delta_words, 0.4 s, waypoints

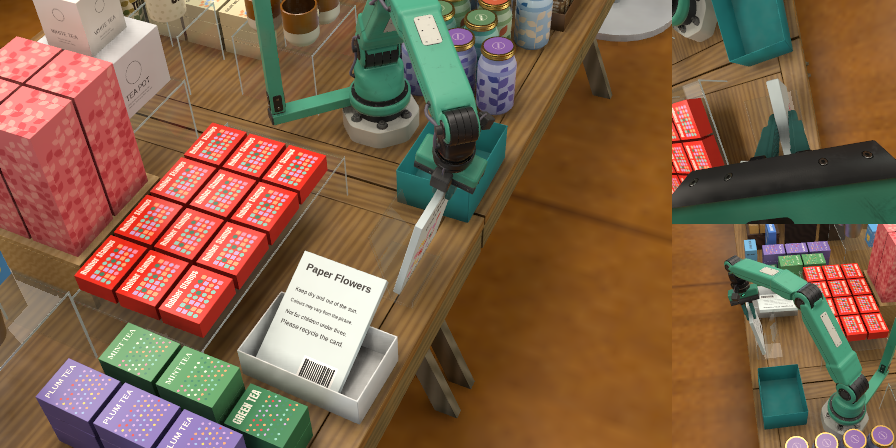R 109 1120 1163, -7 94 34, 86 23 -45, 14. Camera 1350, -5 72 70, 100 7 0

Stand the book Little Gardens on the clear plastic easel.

R right 3 away 1 tipaway 1 ccw 1 close 13
